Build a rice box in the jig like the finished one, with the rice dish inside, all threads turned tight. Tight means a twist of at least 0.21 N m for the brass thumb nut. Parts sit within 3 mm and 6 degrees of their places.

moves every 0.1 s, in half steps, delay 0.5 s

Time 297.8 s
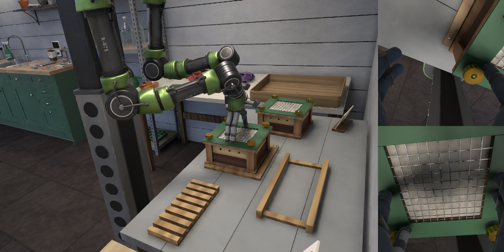C524 R535612483501600499448500414126t500424645i512574646m488575646e441566458 L531611521500600501479501402107t500566644i512442647m488442647e454564569

Ri500493503 L513500529t500494501
L522500525
L532500517t500496501
L537500508
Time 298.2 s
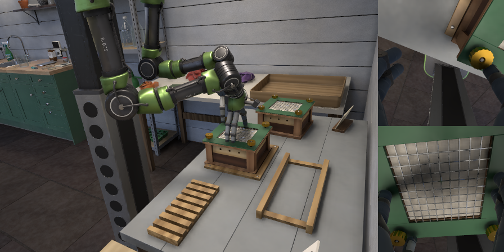C524 R535612483500600499448499414126t500424645i512574646m488575647e441566458 L526611524500600500478500402105t500564645i512442647m488442647e449563570

Rt500503502 L540500496t500499500
L537502485t500502500
L528502477
Rt500503501 L522500471t500505499
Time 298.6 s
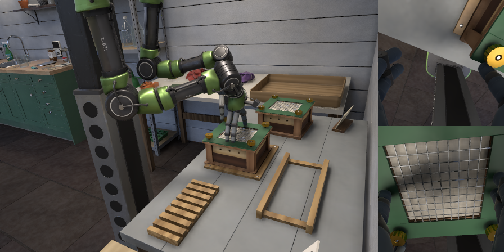C524 R535612483500600499448499414126t500424645i512574647m488574647e441566458 L528611529500600500478500403099t500558646i512442647m488442647e450563568

L512500468t500507499
L502500466t500510498
Rt500503501 L487500467t500512498
L476502469t500513498
